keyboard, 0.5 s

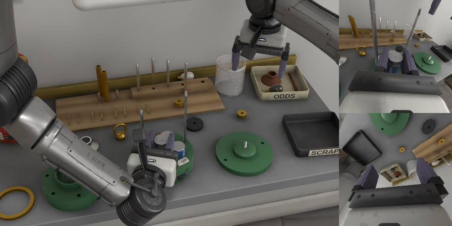R 204 596 860, 0 100 0, -96 0 28, 94. L -21 681 699, 20 2 98, 98 0 -20, 32. Base. Camera 786, 0 65 76, 100 0 0

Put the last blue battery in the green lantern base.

L> f13 w1 i1 x6
